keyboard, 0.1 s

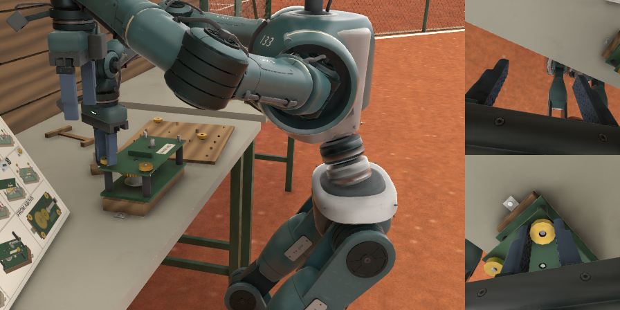R -270 439 1136, 0 100 0, -72 0 70, 28. L -240 242 859, 0 100 0, 6 0 100, 80. Base. Camera 559, 1 35 94, 100 -2 0

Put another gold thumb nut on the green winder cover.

R> e12 x9
